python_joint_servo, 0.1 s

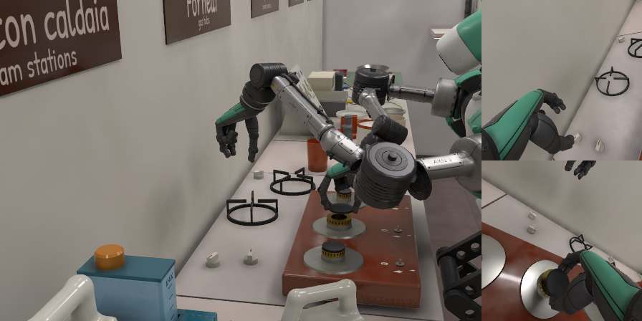R joints 110 9 -96 115 -117 100 -62, 411 73 117, 0 0 -100, 97 -25 0, 52, tips 15 13 124, 24 80 125, 6 80 125, -10 42 56, -22 42 51. L joints 95 37 -56 81 74 -82 9, 640 149 264, 0 -1 -100, -87 50 -1, 51, tips 15 -14 125, 24 -80 126, 6 -80 126, -10 -40 66, -21 -39 60. Torso joints 182. Base. Camera 327 1400 644, 23 -93 -29, -97 -23 -3
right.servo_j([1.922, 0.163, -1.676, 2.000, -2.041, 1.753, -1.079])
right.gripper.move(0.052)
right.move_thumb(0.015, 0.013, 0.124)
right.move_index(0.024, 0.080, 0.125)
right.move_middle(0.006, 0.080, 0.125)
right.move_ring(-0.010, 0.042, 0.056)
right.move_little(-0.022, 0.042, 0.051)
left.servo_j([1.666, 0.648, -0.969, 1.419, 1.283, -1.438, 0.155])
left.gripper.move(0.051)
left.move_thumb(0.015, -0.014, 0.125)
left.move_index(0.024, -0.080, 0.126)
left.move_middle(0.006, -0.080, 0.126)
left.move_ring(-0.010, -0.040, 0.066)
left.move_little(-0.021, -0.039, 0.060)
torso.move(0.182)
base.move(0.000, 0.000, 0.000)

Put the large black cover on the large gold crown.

right.servo_j([1.916, 0.165, -1.681, 2.003, -2.049, 1.744, -1.075])
right.gripper.move(0.037)
right.move_thumb(0.016, 0.031, 0.122)
right.move_index(0.022, 0.070, 0.124)
right.move_middle(0.006, 0.071, 0.124)
right.move_little(-0.021, 0.041, 0.051)
left.servo_j([1.666, 0.649, -0.969, 1.421, 1.283, -1.437, 0.156])
left.gripper.move(0.052)
left.move_thumb(0.015, -0.013, 0.125)
